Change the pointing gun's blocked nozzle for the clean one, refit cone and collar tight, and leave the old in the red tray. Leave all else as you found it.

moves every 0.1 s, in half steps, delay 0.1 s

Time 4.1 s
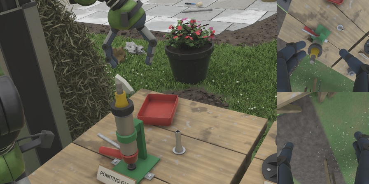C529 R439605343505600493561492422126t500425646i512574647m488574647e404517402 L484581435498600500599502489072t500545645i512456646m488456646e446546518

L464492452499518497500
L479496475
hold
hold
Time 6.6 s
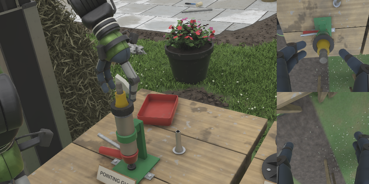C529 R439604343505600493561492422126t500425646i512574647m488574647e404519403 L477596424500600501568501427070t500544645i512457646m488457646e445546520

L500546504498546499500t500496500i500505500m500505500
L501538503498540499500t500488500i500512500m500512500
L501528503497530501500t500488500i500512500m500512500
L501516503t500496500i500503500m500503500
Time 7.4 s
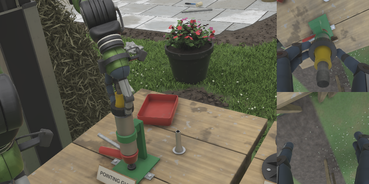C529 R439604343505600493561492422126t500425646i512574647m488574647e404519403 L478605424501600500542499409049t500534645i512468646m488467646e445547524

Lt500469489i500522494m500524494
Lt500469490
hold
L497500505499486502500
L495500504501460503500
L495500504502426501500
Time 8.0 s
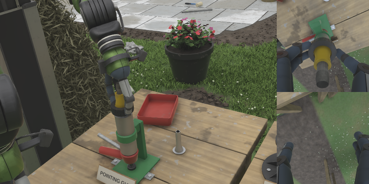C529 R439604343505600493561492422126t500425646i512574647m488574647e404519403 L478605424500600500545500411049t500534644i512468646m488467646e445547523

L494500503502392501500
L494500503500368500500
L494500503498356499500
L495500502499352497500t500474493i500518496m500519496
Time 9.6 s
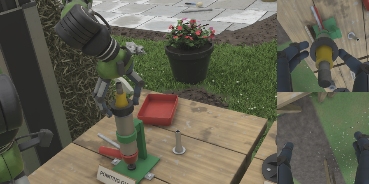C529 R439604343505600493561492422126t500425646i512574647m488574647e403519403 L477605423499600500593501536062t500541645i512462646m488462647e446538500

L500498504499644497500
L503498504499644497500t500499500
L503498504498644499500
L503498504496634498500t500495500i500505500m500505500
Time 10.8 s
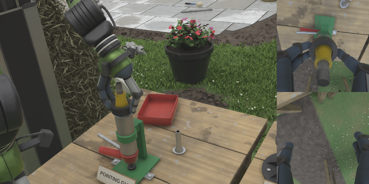C529 R439605343505600493561492422126t500425646i512574647m488574647e404519403 L477605424499600501588501452049t500535645i512468646m488469646e444546518

L500496504501354498500t500482496i500512498m500511498
L498496504501354498500t500484497i500510498m500510498
L497498505503354499500t500485497i500509498m500509498
L497496505503364499500t500492499i500505499m500504499
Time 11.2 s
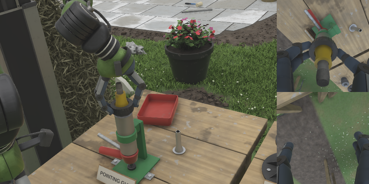C529 R439604343505600493562492422126t500425646i512574647m488574647e404519403 L477605423499600499595501532050t500536645i512468646m488469646e445540505

L499496506503384499500t500499500i500500501m500501500
L499496506503416499500t500501500i500499500m500499500
L499498506503450499500t500502500i500497500m500497500
Lt500503500i500496500m500496500
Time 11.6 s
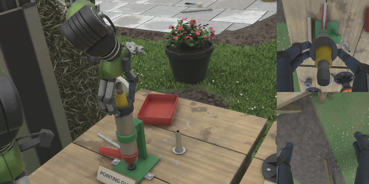C529 R439605343505600493561492422126t500425646i512574647m488574647e404519403 L477605423500600499558500582054t500538645i512467647m488467646e449533494

Lt500504500i500495500m500494500
L500498504t500503500i500496500
Lt500501500i500497500
hold
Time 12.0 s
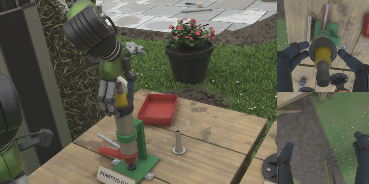C529 R439604343505600493561492422126t500425646i512574647m488574647e404519403 L477605424501600500553500585062t500541645i512462647m488462646e450532492

Lt500499500
L498498504
L499496506
hold
hold
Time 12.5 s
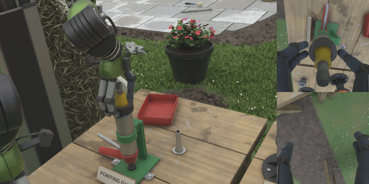C529 R439604343505600493561492422126t500425646i512574647m488574647e404519403 L477604424500600500553500585062t500541645i512461647m488461646e450532492

hold
hold
L499498502500526500500
L499498502500556500500
L498500504500594500500
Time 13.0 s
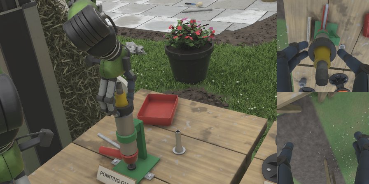C529 R439604343505600493561492422126t500425646i512574647m488574647e404519403 L477604424500600500555500583062t500541645i512461647m488461646e449533493

L500498504500620500500
L499498506500636500500
L502498505500642500500
L502498505498644499500
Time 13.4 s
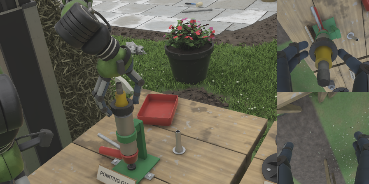C529 R439604343505600493561492422126t500425646i512574647m488574647e404519403 L477605424499600500593501536062t500541645i512461647m488461646e446539503

L502498505498644499500
L502498505498644499500
L501498503496640498500t500496500i500504500m500504500
L502498501496624498500t500495500i500505500m500505500
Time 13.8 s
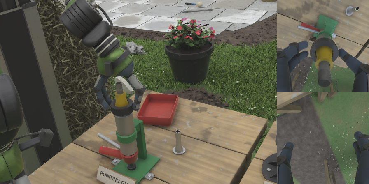C529 R439604343505600493561492422126t500425646i512574647m488574647e404519403 L477605424499600501590502456062t500541645i512461647m488461646e444545517

L502496501496596498500t500500501i500505500m500505500
L501496503496538498500t500501500i500505500m500505500
L500498504498478499500t500493499i500504499
L500498504500422500500t500480496i500512498m500512498
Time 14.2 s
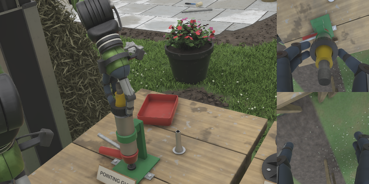C529 R439604343505600493561492422126t500425646i512574647m488574647e404519403 L477604424500600500551501414057t500540646i512466647m488466646e445547523

L499500502500384500500t500470492i500519495m500519495
L498498504501364498500t500473493i500516496m500517496
L500498504501356498500t500477494i500514497m500515497
L500498504501354498500t500479495i500512497m500513497
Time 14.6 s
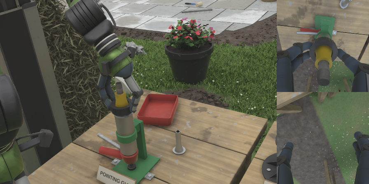C529 R439605343505600493561492422126t500425646i512574647m488574647e404519403 L477604424499600500588501452050t500536645i512470646m488469646e444546517

L500498504501352498500t500481496i500511498m500512498
L500498504502352496500t500482497i500511498m500511498
L500496504504356497500t500487498i500508499m500508499
L501496507503374499500t500496500i500503500m500503500
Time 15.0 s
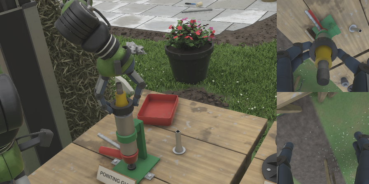C529 R439604343505600493561492422126t500425646i512574647m488574647e404519403 L477604424499600499594501533050t500536645i512469646m488469646e446540504

L501498507503404499500t500501500i500499500m500499500
L501498507503462499500t500502500i500498500m500498500
L501498507501522498500t500503500i500497500m500498500
L500498504500580500500t500504500i500497500m500497500
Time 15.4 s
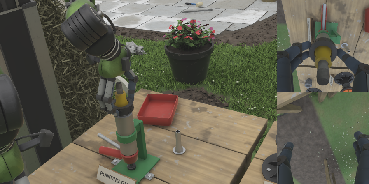C529 R439605343505600493561492422126t500425646i512574647m488574647e404519403 L477604424500600500560500580054t500537645i512467646m488466647e449533494

L500498504500616500500t500502500i500497500
L501498503500636500500m500497500
L500498504499642497500i500496500m500497500
L500498504499644497500
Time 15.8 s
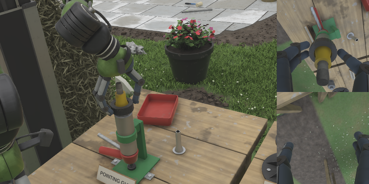C529 R439604343505600493561492422126t500425646i512574647m488574647e404519403 L477604424499600500593501536060t500540645i512464646m488463647e446539503

L500498504498644499500
L501496503498644499500
L503496504498640499500t500496500i500504500m500504500
L503496504496624498500t500500501i500505500m500505500
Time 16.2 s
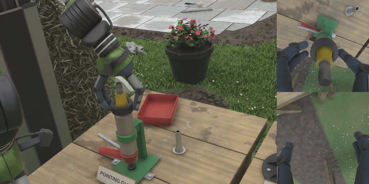C529 R439604343505600493561492422126t500425646i512574647m488574647e404519403 L477604424499600501584502446062t500540645i512461646m488461647e444546519

L504498502496596498500i500505500m500505500
L502498501496538498500i500505500m500505500
L501498503498478499500t500491499i500505499m500505499
L498498504500422500500t500480496i500512498m500512498
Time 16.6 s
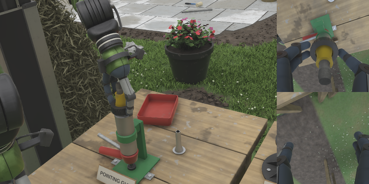C529 R439604343505600493561492422126t500425646i512574647m488574647e404519403 L477604424500600500551500414057t500541646i512466646m488466647e445547523

L498498504500384500500t500499500i500501500m500501500
L499498502500364500500t500491498i500506499m500507499
L501498503499356497500t500482496i500512497m500513497
L501498503501354498500t500478495i500515497m500515497
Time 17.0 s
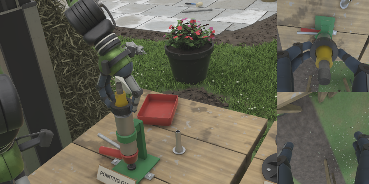C529 R439604343505600493561492422126t500425646i512574647m488574647e404519403 L477604424499600500588501452052t500538645i512469646m488469646e444546518

L501496503502354496500m500516496
L500496504501354498500t500481496m500515497
L502496505501358498500t500486498i500510498m500511498
L502496505503376499500t500495500i500503500m500504500
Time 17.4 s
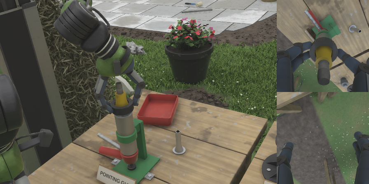C529 R439605343505600493561492422126t500425646i512574647m488574647e404519403 L477604424499600499594501533049t500537645i512470646m488470646e446539504

L501496507503398499500t500501500i500499500m500499500
L501496507503436499500t500502500i500498500m500498500
L501498507t500504500i500498500m500498500
Lt500504500i500497500m500498500
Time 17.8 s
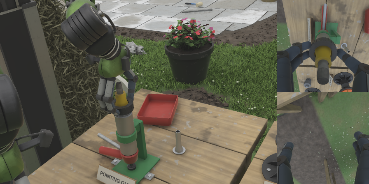C529 R439605343505600493561492422126t500425646i512574647m488574647e404519403 L477604424500600500557500582054t500538645i512467646m488466647e449533494

L501498503500496500500t500502500i500494500m500495500
Li500493500m500495500
L501498503500500500500i500495500
L501498503500516500500i500498500m500499500
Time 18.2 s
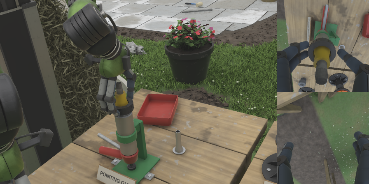C529 R439604343505600493561492422126t500425646i512574647m488574647e404519403 L477604424500600500553500585062t500541645i512462646m488462647e450532493

L499498502500540500500
L498500504500574500500i500501500
L498498504498606499500
L500500504498628499500
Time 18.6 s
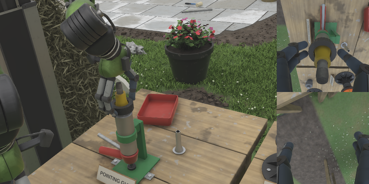C529 R439605343505600493561492422126t500425646i512574647m488574647e404519403 L477604424500600500568500574064t500541645i512460646m488460647e448534495

L500498504498640499500
L500498504500644500500
L500498504501644498500
L502498505499644497500
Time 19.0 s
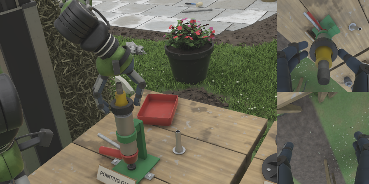C529 R439604343505600493561492422126t500425646i512574647m488574647e404519403 L477604424499600500600501506063t500541645i512461646m488460647e445542508

L503498504498644499500
L503496504496634498500t500495500i500505500m500505500
L504496502496614498500t500500501
L502496501496568498500i500505500m500505500
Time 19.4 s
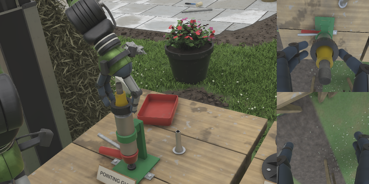C529 R439604343505600493561492422126t500425646i512574647m488574647e404519403 L477604424499600502572502431062t500540645i512462646m488461647e444546520

L499498502498508499500t500501500i500505500m500505500
L499498502500446500500t500491499i500504500m500505499
L498500504500400500500t500480496i500512498m500512497
L501498503500372500500t500497500i500502500m500502500
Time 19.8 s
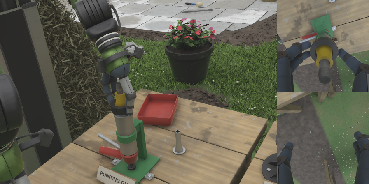C529 R439604343505600493561492422126t500425646i512574647m488574647e404519403 L477604424500600501559501419055t500539646i512468646m488468647e445547522

L500498504498360499500t500488498i500508499m500509499
L500498504499354497500t500480496i500514497m500516497
L500498504501354498500t500478495i500515496m500516496
L503498504501354498500i500515496m500517496
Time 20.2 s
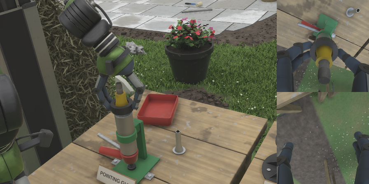C529 R439605343505600493561492422126t500425646i512574647m488574647e404519403 L477604424499600500598501482050t500537645i512470646m488470646e444544513

L502498505501356498500t500481496i500513497m500515497
L502496505503366499500t500490499i500507499m500508499
L501496507503386499500t500501500i500501500m500501500
Lt500502500i500499500m500499500
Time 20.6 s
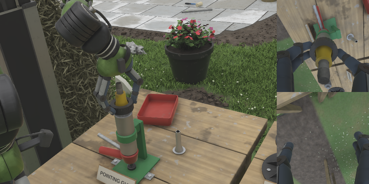C529 R439605343505600493561492422126t500425646i512574647m488574647e404519403 L477604424500600499580501560050t500537645i512470646m488469646e447537499

L501498507503492499500t500503500i500498500m500498500
L502498505500552500500t500504500i500497500m500498500
L501500503500600500500t500504500i500493500m500495500
L500500504500628500500t500501500i500493500m500494500
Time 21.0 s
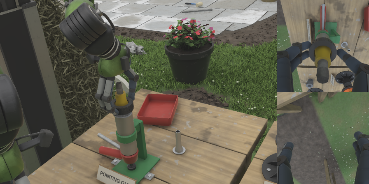C529 R439605343505600493561492422126t500425646i512574647m488574647e404519403 L477604424500600500568500573057t500540645i512466647m488465647e448534496

L500498504500640500500
L500496504498644499500i500498500m500498500
L501496503498644499500
L501498503498644499500
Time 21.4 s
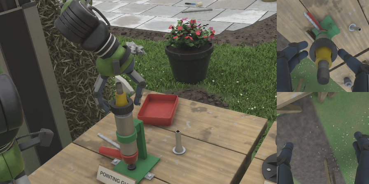C529 R439604343505600493561492422126t500425646i512574647m488574647e404519403 L477604424499600501600501506064t500541645i512460647m488460647e445542508

L501498503498644499500
L503498504496634498500t500495500i500505500m500505500
L503496504495616497500
L504496502495568497500t500500501i500505500m500505500
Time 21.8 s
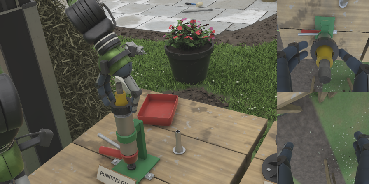C529 R439604343505600493561492422126t500425646i512574647m488574647e404519403 L477604424499600502572502431062t500540645i512461647m488461647e444546520

L501498503498508499500t500501500i500505500m500505500
L499498502500446500500t500493499i500504499m500505499
L498498504500400500500t500480496i500512498m500512498
L499498502500372500500t500470492i500519495m500519495
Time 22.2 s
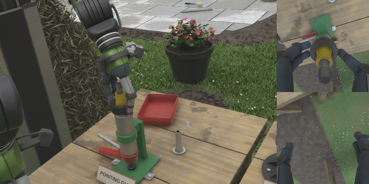C529 R439604343505600493561492422126t500425646i512574647m488574647e404519403 L477604424500600500559501419054t500539645i512467646m488467647e445547522

L500498504501360498500t500472492i500517496
L500496504501356498500t500480496i500511498m500512498
L500496504501354498500t500483497i500510498m500510498
L500496504501354498500t500485497i500509498m500510498
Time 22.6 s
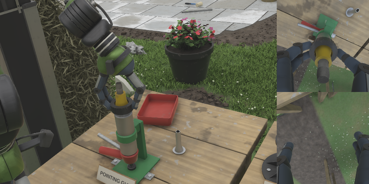C529 R439605343505600493561492422126t500425646i512574647m488574647e404519403 L477604424499600500598501481049t500536645i512469646m488469646e444544513

L500498504502354496500m500509498
L499498506504366497500t500492499i500505499m500505499
L499496506503384499500t500500501i500501500m500501500
L501496507503416499500t500502500i500499500m500499500
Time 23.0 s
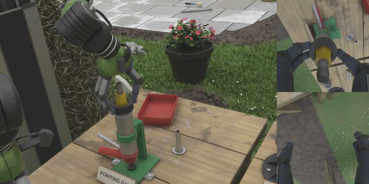C529 R439605343505600493561492422126t500425646i512574647m488574647e404519403 L477604424500600499580501560050t500536645i512469646m488468646e447536499

L501498507503452499500t500503500i500498500m500498500
Lt500503499i500496500m500497500
Lt500503500i500494500m500495500
Lt500501500i500493500m500495500
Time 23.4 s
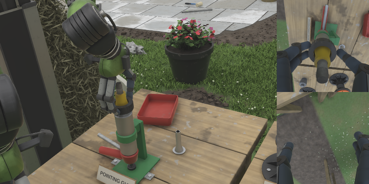C529 R439604343505600493561492422126t500425646i512574647m488574647e404519403 L477604424500600500553499585057t500539645i512466646m488465646e449532493

Li500496500
L499498502498504499500
L499498502498526499500m500499500
L498498504500556500500m500501500
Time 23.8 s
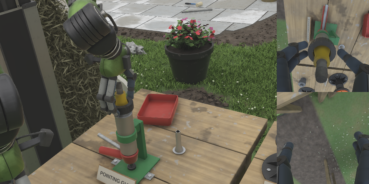C529 R439604343505600493561492422126t500425646i512574647m488574647e404519403 L477604424500600500553499585063t500540645i512460646m488460646e450532493

L498498504499592502500
L498498504499618502500
L500498504500636500500
L500498504499642497500
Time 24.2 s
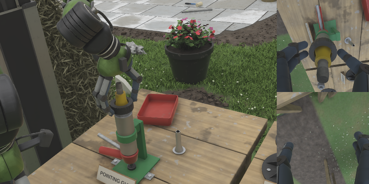C529 R439604343505600493561492422126t500425646i512574647m488574647e404519403 L477604424499600500584501554062t500540645i512460646m488461646e447537499

L502498505499644497500
L502498505498644499500
L503498504498644499500
L501498503498642499500t500496500i500504500m500504500
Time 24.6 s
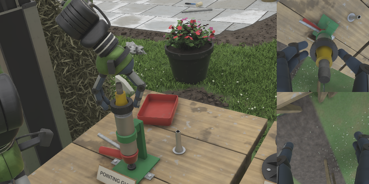C529 R439604343505600493561492422126t500425646i512574647m488574647e404519403 L477604424499600501597501475062t500540645i512460646m488461646e444544513

L501496503496624498500t500495500i500505500m500505500
L502496501496596498500t500500501m500505500
L501498503496538498500i500505500m500505500
L501498503498478499500t500497500i500501500m500501500
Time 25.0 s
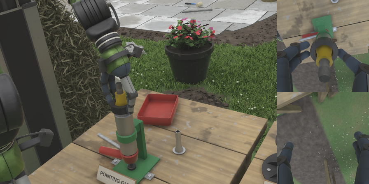C529 R439604343505600493561492422126t500425646i512574647m488574647e404519403 L477603424500600501555501417057t500539645i512464646m488465646e445547522

L500498504500420500500t500486498i500508499m500508499
L499498502500384500500t500475494i500516497m500516497
L499498502500364500500t500469490i500521495m500521494
L500498504499356497500t500476493i500514497m500515496
